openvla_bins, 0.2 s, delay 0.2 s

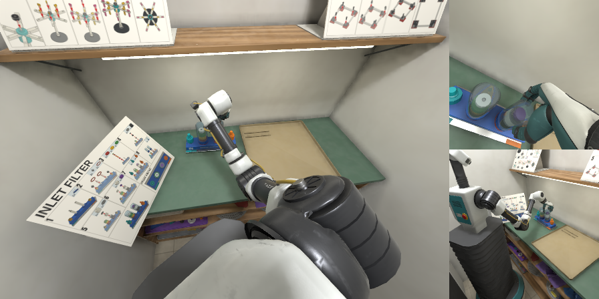R -32 -128 764, -2 64 77, 2 -77 64, 51, tips 16 13 124, 24 79 125, 6 79 125, -10 41 58, -22 41 52. Base. Head -38 50. Camera 669, 1 -63 -77

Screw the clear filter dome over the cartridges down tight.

128 128 128 128 180 193 94 128 128 128 128 128 128 128 128 128 128 129 127 128 128 128 128 128 128 128 128
